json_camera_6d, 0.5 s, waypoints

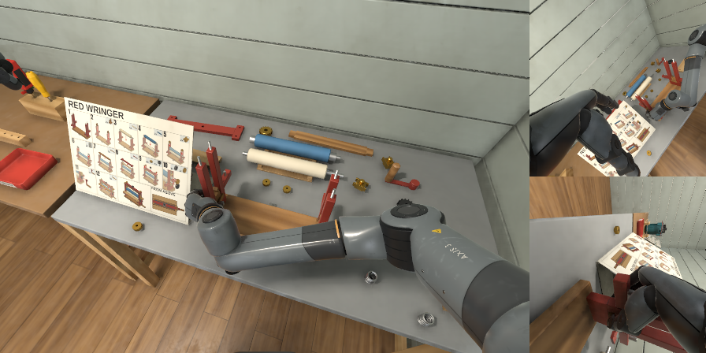R -149 77 718, 24 -15 96, -96 -17 21, 23, tips 14 23 124, 25 64 125, 6 61 124, -14 59 121. L -350 -85 279, 1 63 78, -57 64 -52, 96, tips 17 13 122, 29 -106 123, 6 -107 125, -18 -107 121. Base. Head 0 50. Camera 686, 0 -64 -77
{"right": {"position": [-0.149, 0.077, 0.718], "rotation": [-0.130, 0.974, 0.186, -0.963, -0.169, 0.210], "gripper": 0.023, "thumb": [0.014, 0.023, 0.124], "index": [0.025, 0.064, 0.125], "middle": [0.006, 0.061, 0.124], "ring": [-0.014, 0.059, 0.121]}, "left": {"position": [-0.350, -0.085, 0.279], "rotation": [0.822, 0.439, -0.364, -0.570, 0.640, -0.516], "gripper": 0.096, "thumb": [0.017, 0.013, 0.122], "index": [0.029, -0.106, 0.123], "middle": [0.006, -0.107, 0.125], "ring": [-0.018, -0.107, 0.121]}, "base": [0.000, 0.000, 0.000], "head": [-0.002, 0.881]}

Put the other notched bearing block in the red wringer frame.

{"right": {"position": [-0.149, 0.080, 0.720], "rotation": [-0.131, 0.975, 0.178, -0.963, -0.168, 0.213], "gripper": 0.039, "thumb": [0.016, 0.017, 0.123], "index": [0.026, 0.074, 0.125], "middle": [0.006, 0.074, 0.124], "ring": [-0.015, 0.071, 0.121]}, "left": {"position": [-0.350, -0.085, 0.279], "rotation": [0.822, 0.438, -0.364, -0.570, 0.640, -0.516], "gripper": 0.096, "thumb": [0.017, 0.013, 0.122], "index": [0.029, -0.106, 0.123], "middle": [0.006, -0.107, 0.125], "ring": [-0.018, -0.107, 0.121]}, "base": [0.000, 0.000, 0.000], "head": [-0.001, 0.881]}
